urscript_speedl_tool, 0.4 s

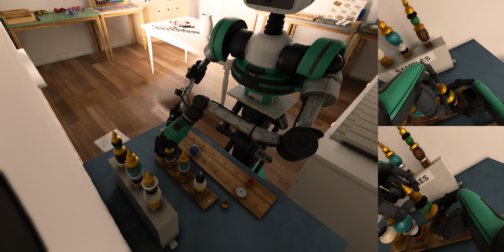R -84 635 553, 34 34 -88, -93 1 -36, 33, tips 15 20 124, 24 68 125, 6 69 125, -10 42 56, -22 42 51. L -79 565 547, -21 96 18, 72 3 69, 20, tips 17 -23 107, 17 -72 108, 6 -44 74, -10 -40 66, -21 -40 59. Base. Camera 702, 0 66 76, 100 -1 0

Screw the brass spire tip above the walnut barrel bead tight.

speedl(in_tool([0.000, 0.000, 0.000, 0.00, 0.00, 0.00]), a=5) # right
rq_move(205) # right
set_thumb([0.000, 0.000, 0.000]) # right
set_index([0.000, 0.000, 0.000]) # right
set_middle([0.000, 0.000, 0.000]) # right
set_ring([0.000, 0.000, 0.000]) # right
set_little([0.000, 0.000, 0.000]) # right
speedl(in_tool([-0.002, 0.001, -0.001, 0.24, -0.04, -0.82]), a=5) # left
rq_move(224) # left
set_thumb([0.000, -0.013, -0.003]) # left
set_index([-0.001, 0.019, 0.000]) # left
set_middle([0.000, 0.000, 0.000]) # left
set_ring([0.000, 0.000, 0.000]) # left
set_little([0.000, 0.000, 0.000]) # left
set_base([0.000, 0.000, 0.000])
